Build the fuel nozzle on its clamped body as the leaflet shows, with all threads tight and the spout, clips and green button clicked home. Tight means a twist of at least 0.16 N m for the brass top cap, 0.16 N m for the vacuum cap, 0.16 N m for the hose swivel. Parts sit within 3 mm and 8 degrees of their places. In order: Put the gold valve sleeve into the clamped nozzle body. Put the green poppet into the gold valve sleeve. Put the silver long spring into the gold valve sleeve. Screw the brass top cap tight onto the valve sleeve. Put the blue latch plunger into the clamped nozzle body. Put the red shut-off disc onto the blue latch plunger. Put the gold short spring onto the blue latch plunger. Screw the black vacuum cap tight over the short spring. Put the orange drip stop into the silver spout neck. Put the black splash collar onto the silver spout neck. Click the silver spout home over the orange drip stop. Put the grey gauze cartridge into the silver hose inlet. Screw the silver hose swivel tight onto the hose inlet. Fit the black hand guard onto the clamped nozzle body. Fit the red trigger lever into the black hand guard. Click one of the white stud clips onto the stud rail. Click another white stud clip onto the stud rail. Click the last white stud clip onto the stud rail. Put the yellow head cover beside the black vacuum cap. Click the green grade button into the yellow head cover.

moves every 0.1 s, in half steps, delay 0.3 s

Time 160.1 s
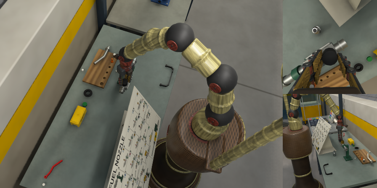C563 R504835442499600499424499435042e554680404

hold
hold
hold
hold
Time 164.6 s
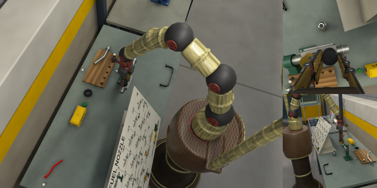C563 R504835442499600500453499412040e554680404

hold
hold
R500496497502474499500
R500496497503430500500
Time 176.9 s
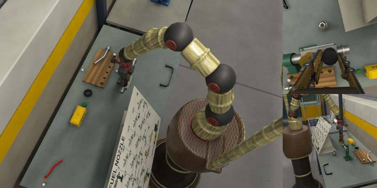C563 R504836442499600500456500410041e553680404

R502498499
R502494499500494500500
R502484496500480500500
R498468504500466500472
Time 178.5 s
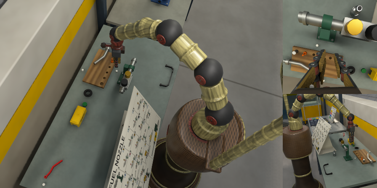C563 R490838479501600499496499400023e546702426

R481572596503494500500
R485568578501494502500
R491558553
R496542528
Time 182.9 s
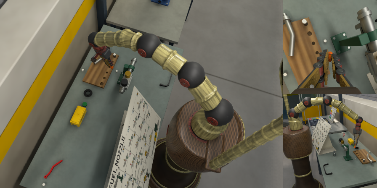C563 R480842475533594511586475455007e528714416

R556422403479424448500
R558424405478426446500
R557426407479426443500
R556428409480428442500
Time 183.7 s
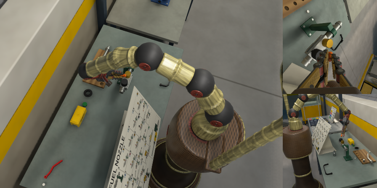C563 R499814438560566545542426553007e527690383

R502538440487438431500
R481582449488440429500
R469606453490444429500
R468614456494448427500
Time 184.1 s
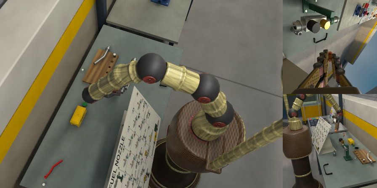C563 R506807422560545566480428567007e523692367

R471614456495450425500
R472610458497456424500
R475602464499462430500
R482580484500472444500
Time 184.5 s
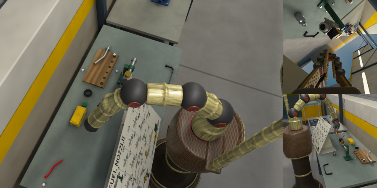C563 R499828413548521585427456552007e510722353

R494554505502482463500
R504526518501490482500
R508506519
R504496512
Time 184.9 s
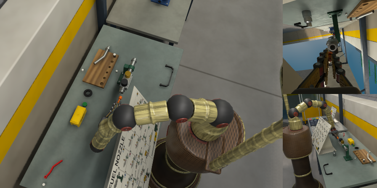C563 R495847407533501595406495533007e506748346

hold
hold
hold
hold
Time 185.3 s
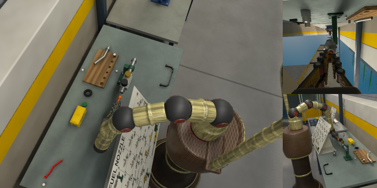C563 R495849410530500595405499530007e506749347

hold
hold
R504498505
R505498506
hold
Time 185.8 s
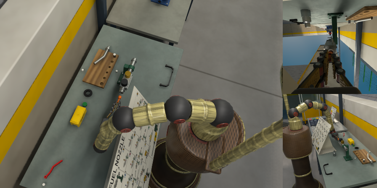C563 R495849409530499595405499530007e506749347

hold
hold
R502494506499502498500
R503490513
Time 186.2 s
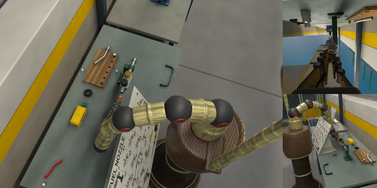C563 R495849410530499595405499530007e506749347

R504490518497502500500
R504490518
R505492516499500498500
R507496515
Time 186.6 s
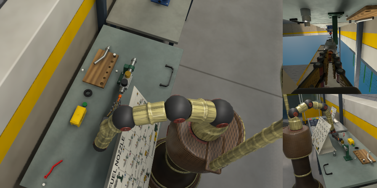C563 R495848412531500595405500531007e506748349

R507498515
R508498517
R508496517
R508496517
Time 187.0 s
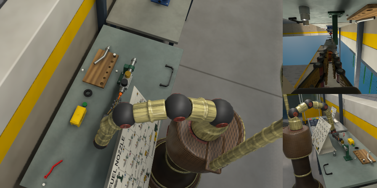C563 R496848415531500595405501531007e506747351

R507496515
hold
R507498512
hold
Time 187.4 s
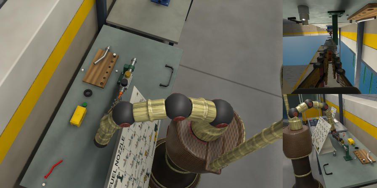C563 R496848416531500595405501531007e506747352

hold
R508498517
R510498523
R515498532
R516498541
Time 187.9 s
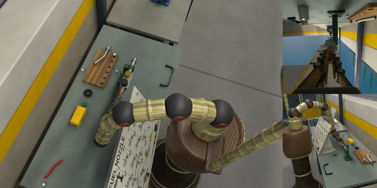C563 R496848416531500595405501531007e506747353

R518498542
R518498542
R519498544
R518496542
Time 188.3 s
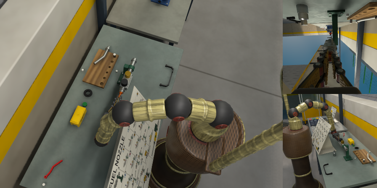C563 R497848419531500595405501531007e506747356

R516496541
R515496536
R513498533
hold
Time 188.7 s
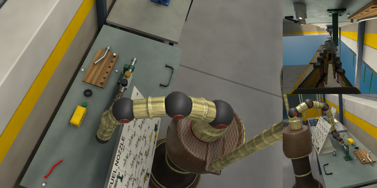C563 R498848423531500595405501531007e506746359

hold
R511498524
R508498517
R506498508
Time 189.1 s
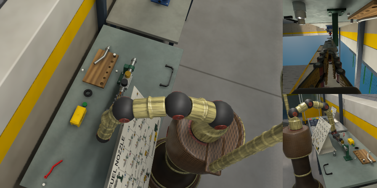C563 R499848423530500595405501530007e506746359

R504498502500502500511
R504498502
hold
hold
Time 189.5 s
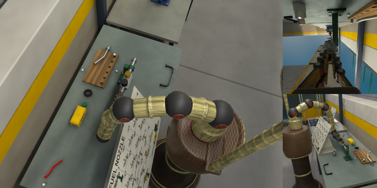C563 R499848423530500595405501530007e506746358

hold
hold
R504496502
R501496494498500501500
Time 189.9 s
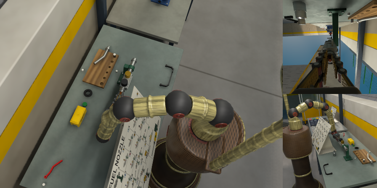C563 R498848423531500595405501531017e506747358

R492496486498500504540
R469492476493504513540
R442488471485510527540
R412482478476518544540
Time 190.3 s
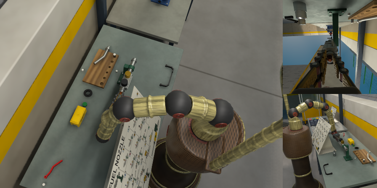C563 R498848423531501595405501531018e506746357

R395480488470524556540
R382478498468532563540
R383482502466534564539
R390500515466536564500
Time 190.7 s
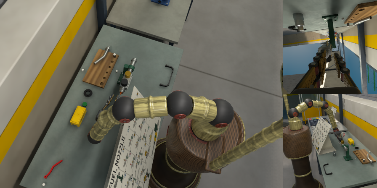C563 R488847417536514592408489537026e506740355

R399520530467538561500
R410546547465540560500
R414560559465540560500
R425568566464542558500
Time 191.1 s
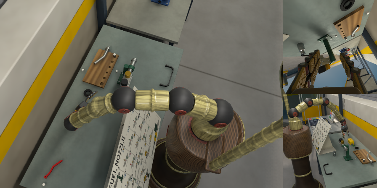C563 R464844417541551576430464562061e505729362

R438566566465546555500
R465558563466550554500
R493550559465554553500
R517540555465558550500
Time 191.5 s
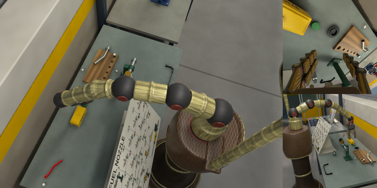C563 R443857428531584544473463589073e506736383

R528538552466558544500
R526538540472546532500
R521540527480530520500
R513534510489516509500
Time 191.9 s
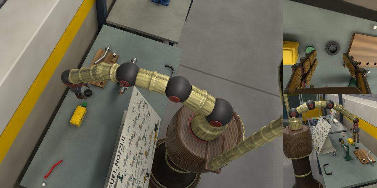C563 R440867440511598514520484597073e513733401

R507524499
hold
hold
hold
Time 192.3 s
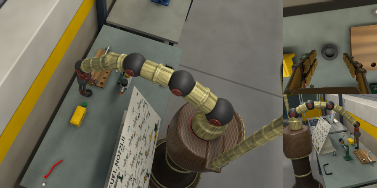C563 R443874445500600500539500592073e516737408

R504496499
hold
hold
hold
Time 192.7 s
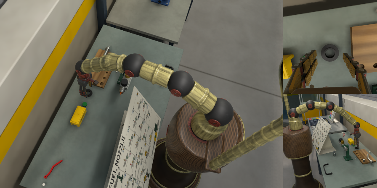C563 R443875445500600500539500592073e516737408

R501496494
R499496493
R501496494
hold
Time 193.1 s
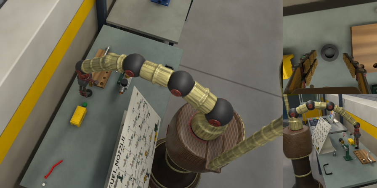C563 R443875445500600500539500592073e516737408

hold
R504502499
R503508500
R503518500498500501500
R501524502
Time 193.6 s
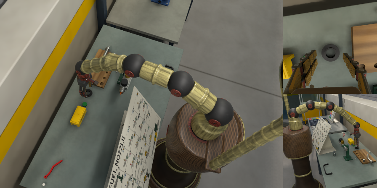C563 R443875444500600500539500592073e516738408

R506528501
R504526499
R502516499
R503508498501500502481
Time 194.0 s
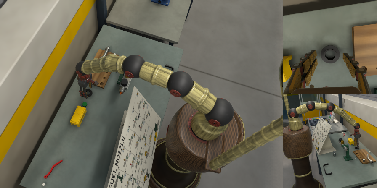C563 R443880445500600499539501592073e515743408

R503500498
hold
hold
hold
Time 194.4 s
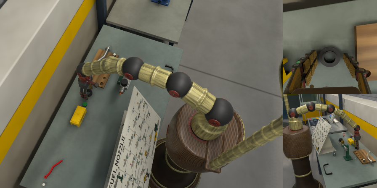C563 R444884445499600500539501592073e515745409

hold
hold
hold
hold
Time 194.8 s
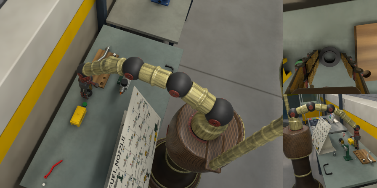C563 R444884445499600500539500592060e515745408

R503486498
R506476495500498497500
R517458486506488488500
R536450475510476477500
R558446460515460463500
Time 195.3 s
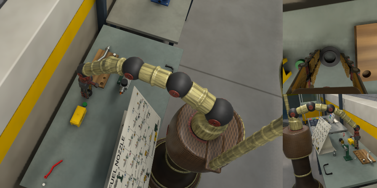C563 R444884445499600500539501592055e515744408

R573448451518450451500
R579450446523444444500
R576452448526444442500
R576454451529446442500
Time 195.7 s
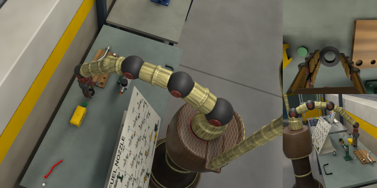C563 R450875441512599507524491597055e514736403

R571456455530448444500
R570456456529452442500
R568456457529454439500
R566456458529454439500
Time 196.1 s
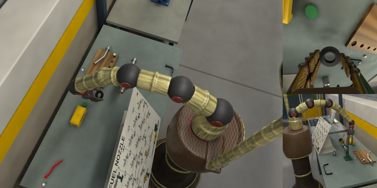C563 R467865430542583537474472592055e508731384

R562458459530454441500
R559460462531454443500
R557462463534454446500
R555464467534456446500
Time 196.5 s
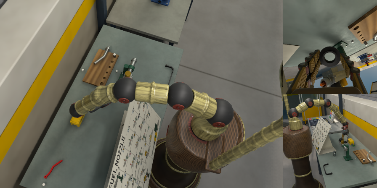C563 R480857422552553567435473571055e506735367

R552466472532460450500
R544474488526470459500
R534480504519480472500
R524490517511490484500
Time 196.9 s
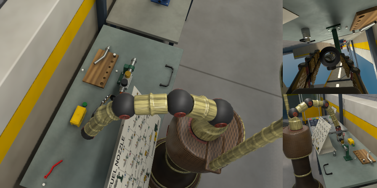C563 R491850415540518590410489542055e506742353

R515496519
R507498512
hold
hold
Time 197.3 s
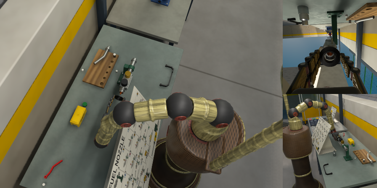C563 R497847416529501596404501529055e507745352

hold
hold
hold
hold
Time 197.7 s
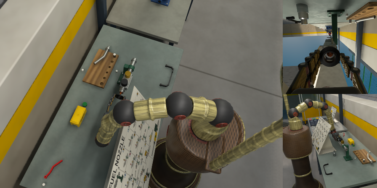C563 R497847417529501596404501529055e507745352

R504496505
R505496506
hold
hold
hold
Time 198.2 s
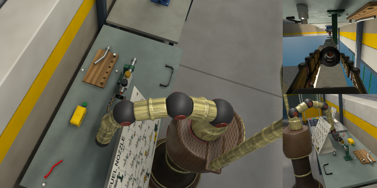C563 R497847417529501596404501529055e507745353

R503494508494502502500
R505492514490502503500
R506490518488502504500
R506490518488502504500
R505492516488502504500
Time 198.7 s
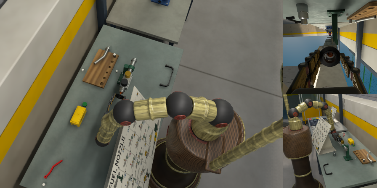C563 R497846418530503595405501530055e507742354

R504494515491502502500
R507496512496502501500
R506498511
R505500506
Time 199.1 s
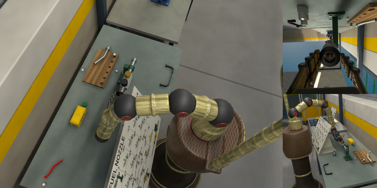C563 R498845422531512594405501531055e507736357

R504502505
R504502505506500498500
R504500505510500497500
R505500506515498496500
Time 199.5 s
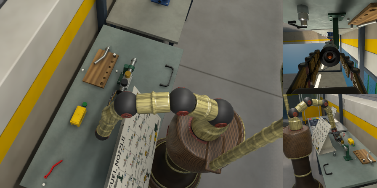C563 R499846423532513594405501532055e507736358

R504498505515498496500
R504498505510500497500
hold
hold
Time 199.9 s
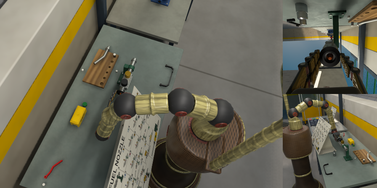C563 R499846424531505595405501531055e507743358

hold
R506498511
R509498518500500500514
R509498518
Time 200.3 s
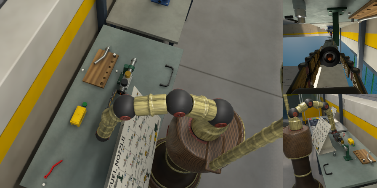C563 R499846424532501595405501532055e507744359

hold
hold
hold
hold
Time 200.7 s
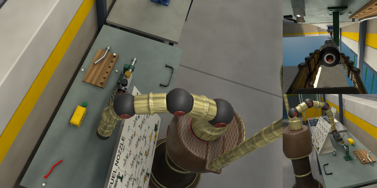C563 R500846427532501595405501532055e507744361

hold
hold
hold
hold
